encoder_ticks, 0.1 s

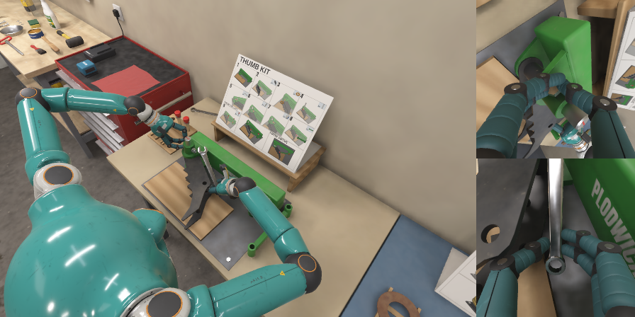R joints 78 45 -71 104 85 -42 87, 453 70 36, 10 70 -71, 97 -23 -9, 13, tips 0 -16 145, 12 15 147, -12 14 146. L joints 80 99 -74 121 -78 39 9, 471 272 128, 44 -43 -79, 72 -35 60, 0, tips 0 10 145, 12 4 141, -12 -15 146. Torso joints 472. Base. Camera 60 -404 900, 48 44 -75, 68 -73 0
2938,2555,1238,3227,3013,1575,3034,13,0,-16,145,12,15,147,-12,14,146,2964,3174,1210,3426,1159,2496,2151,0,0,10,145,12,4,141,-12,-15,146,472,0,0,2048

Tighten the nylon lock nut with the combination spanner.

2939,2554,1238,3226,3013,1575,3034,0,0,-1,139,12,4,142,-12,3,142,2963,3173,1209,3424,1161,2497,2149,0,0,-10,135,12,12,136,-12,11,132,472,0,0,2048
